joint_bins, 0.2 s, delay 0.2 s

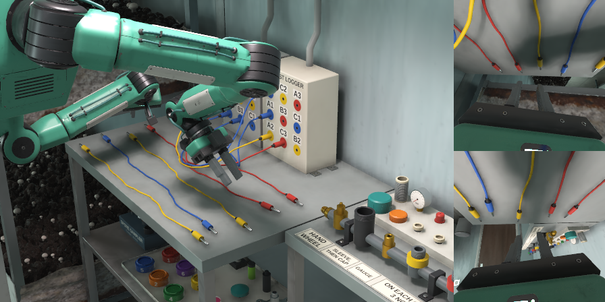R joints 74 20 -119 103 -126 105 -14, 485 -189 966, 22 -67 -71, 95 32 -1, 32. L joints 0 -5 -3 108 -48 -91 66, 495 344 960, 22 67 -71, -95 31 0, 31. Torso joints 856. Base. Camera -375 -1595 1800, 47 78 -42, 85 -53 -3

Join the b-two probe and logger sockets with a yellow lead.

127 130 129 128 130 128 131 73 127 128 129 129 127 128 129 72 128 128 128 128
